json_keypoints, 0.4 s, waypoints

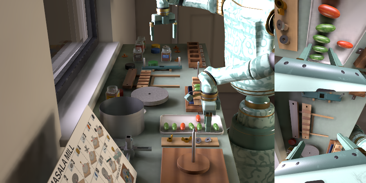R 397 -300 250, 0 1 -100, -100 1 0, 110. L 422 267 23, 1 -1 -100, -37 -93 1, 55. Base. Camera 1072 1487 774, -26 -88 -40, -95 29 -4
{"right": {"points": [397.0, -301.3, 370.4, 462.3, -301.0, 250.5, 332.3, -299.8, 250.2]}, "left": {"points": [421.2, 268.1, 142.5, 408.3, 231.9, 22.8, 436.0, 301.8, 22.3]}, "base": [0.0, 0.0, 0.000]}

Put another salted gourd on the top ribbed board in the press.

{"right": {"points": [396.9, -301.4, 370.4, 462.2, -301.0, 250.5, 332.2, -299.8, 250.2]}, "left": {"points": [421.3, 268.0, 142.5, 409.5, 234.7, 22.8, 434.9, 298.9, 22.3]}, "base": [0.0, 0.1, 0.000]}
